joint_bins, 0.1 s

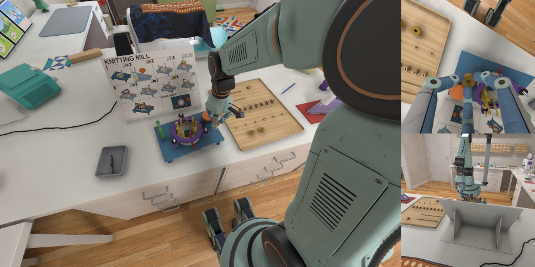R joints -2 5 113 -1 50 -83, 396 14 154, 0 0 -100, 7 100 0, 21, tips 0 -18 146, 16 10 147, -16 9 146. Torso joints 154. Camera 49 189 642, 53 -16 -83, -30 -96 0

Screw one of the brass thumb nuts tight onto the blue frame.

123 128 125 128 131 135 11 128 128 128 128 128 128 128 128 128 128
